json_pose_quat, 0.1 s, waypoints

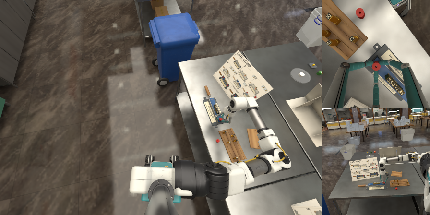R 460 -474 900, 0 -1 -100, 85 53 0, 22, tips 0 -17 199, 15 9 199, -16 8 199. Base. Camera 36 -10 1997, 42 2 -91, 4 -100 -1
{"arm": {"position": [0.460, -0.474, 0.900], "rotation": [0.002, 0.485, 0.875, -0.002], "gripper": 0.022, "thumb": [0.000, -0.017, 0.199], "index": [0.015, 0.009, 0.199], "middle": [-0.016, 0.008, 0.199]}, "base": [0.000, 0.000, 0.000]}

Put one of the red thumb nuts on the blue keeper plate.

{"arm": {"position": [0.460, -0.474, 0.899], "rotation": [0.001, 0.538, 0.843, -0.002], "gripper": 0.028, "thumb": [0.000, -0.020, 0.199], "index": [0.018, 0.009, 0.199], "middle": [-0.018, 0.010, 0.199]}}
